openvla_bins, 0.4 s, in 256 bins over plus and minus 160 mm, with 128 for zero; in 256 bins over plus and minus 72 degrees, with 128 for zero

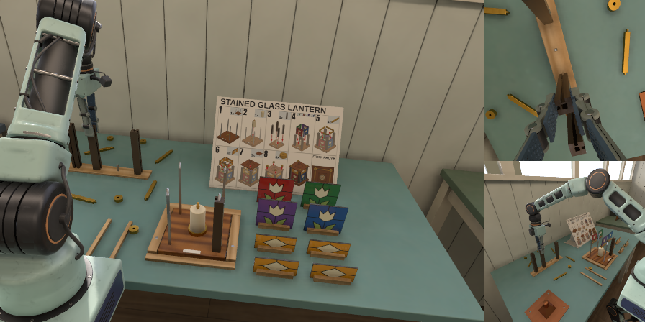R -478 -106 1066, -8 86 51, -7 51 -86, 22. Base. Camera 657, 8 -85 -51

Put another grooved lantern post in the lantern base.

130 105 114 128 128 128 0 128 128 128
